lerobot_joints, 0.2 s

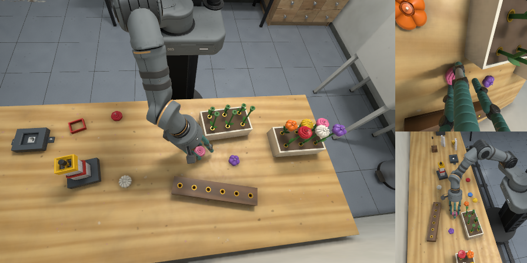R joints 68 -81 51 95 38 38 93, 536 74 25, 8 43 -90, -77 59 22, 49. Torso joints 711. Base. Camera 764 -32 730, -40 12 -91, 10 99 9
{"j1.pos": 68.2, "j2.pos": -81.3, "j3.pos": 50.7, "j4.pos": 94.9, "j5.pos": 38.2, "j6.pos": 38.4, "j7.pos": 92.6, "grip.pos": 38, "t1.pos": 710.9, "forward.pos": 0.0, "left.pos": 0.0, "turn_left.pos": 0.0}

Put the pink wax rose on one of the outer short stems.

{"j1.pos": 68.2, "j2.pos": -81.3, "j3.pos": 50.7, "j4.pos": 94.9, "j5.pos": 38.1, "j6.pos": 38.4, "j7.pos": 92.6, "grip.pos": 35, "t1.pos": 710.9, "forward.pos": 0.0, "left.pos": 0.0, "turn_left.pos": 0.0}
